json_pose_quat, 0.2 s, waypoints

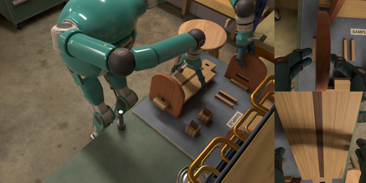R 482 100 925, -1 11 -99, -100 -3 0, 126, tips 0 -83 141, 12 81 143, -12 81 143. L 624 289 994, 38 -5 -92, 1 -100 6, 35, tips 0 27 145, 12 -25 147, -12 -25 147. Base. Camera 881 -626 1767, -45 46 -76, 70 71 2
{"right": {"position": [0.482, 0.100, 0.925], "rotation": [0.036, -0.717, 0.696, 0.039], "gripper": 0.126, "thumb": [0.000, -0.083, 0.141], "index": [0.012, 0.081, 0.143], "middle": [-0.012, 0.081, 0.143]}, "left": {"position": [0.624, 0.289, 0.994], "rotation": [0.029, 0.980, 0.012, 0.196], "gripper": 0.035, "thumb": [0.000, 0.027, 0.145], "index": [0.012, -0.025, 0.147], "middle": [-0.012, -0.025, 0.147]}, "base": [0.000, 0.000, 0.000]}

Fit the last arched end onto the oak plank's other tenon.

{"right": {"position": [0.482, 0.100, 0.916], "rotation": [0.037, -0.717, 0.695, 0.040], "thumb": [0.000, -0.083, 0.142], "middle": [-0.012, 0.082, 0.143]}, "left": {"position": [0.630, 0.290, 0.975], "rotation": [0.030, 0.980, 0.012, 0.198], "thumb": [0.000, 0.027, 0.146], "middle": [-0.012, -0.026, 0.147]}}
